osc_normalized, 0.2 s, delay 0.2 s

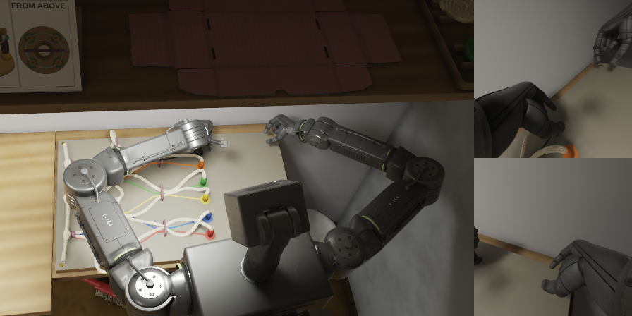R 552 -244 54, 7 57 -82, 99 -13 0, 13, tips 12 21 104, 12 57 105, 5 36 62, -8 33 56, -18 33 50. L 551 -63 65, -5 -23 -97, -94 34 -3, 13, tips 13 -21 104, 12 -57 105, 5 -37 63, -8 -34 55, -18 -33 50. Base. Camera -323 307 1385, 50 -27 -82, -28 -95 14

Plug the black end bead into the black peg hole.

[0.000, 0.000, 0.000, 0.000, 0.000, 0.000, 0.69, 0.000, 0.000, 0.000, 0.000, 0.000, 0.000, 0.000, 0.000, 0.000, 0.000, 0.000, 0.000, 0.000, 0.000, 0.000, 0.002, 0.002, -0.078, -0.029, 0.019, 0.064, 0.67, 0.000, 0.000, 0.000, 0.000, 0.000, 0.000, 0.000, 0.000, 0.000, 0.000, 0.000, 0.000, 0.000, 0.000, 0.000, 0.000, 0.000, 0.000]
